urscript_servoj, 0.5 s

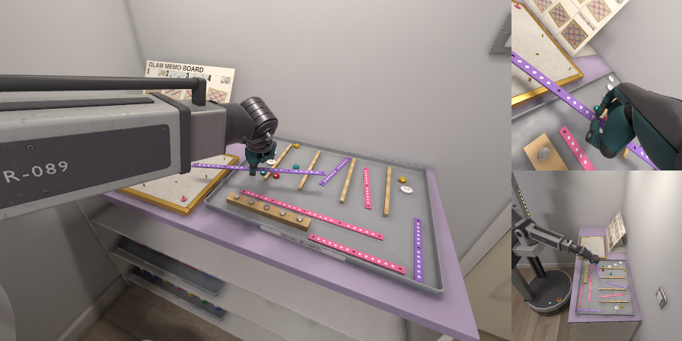R joints 16 79 50 29 -53 -51, 642 -77 70, -2 2 -100, 91 40 -1, 0, tips 18 35 105, 19 59 104, 6 33 76, -8 29 69, -17 31 61. Torso joints 674. Base. Camera 182 -360 458, 69 42 -58, 51 -86 -1
servoj([0.2712, 1.3746, 0.050, 0.5089, -0.9332, -0.8937])
rq_move(255)
set_thumb([0.018, 0.035, 0.105])
set_index([0.019, 0.059, 0.104])
set_middle([0.006, 0.033, 0.076])
set_ring([-0.008, 0.029, 0.069])
set_little([-0.017, 0.031, 0.061])
set_torso([0.674])
set_base([0.000, 0.000, 0.0000])

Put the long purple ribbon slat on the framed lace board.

servoj([0.0627, 1.3618, 0.022, 0.5074, -0.9144, -0.8382])
set_thumb([0.018, 0.037, 0.102])
set_index([0.020, 0.054, 0.102])
set_middle([0.006, 0.033, 0.077])
set_ring([-0.008, 0.029, 0.068])
set_little([-0.016, 0.031, 0.062])
set_base([0.000, 0.000, 0.0001])
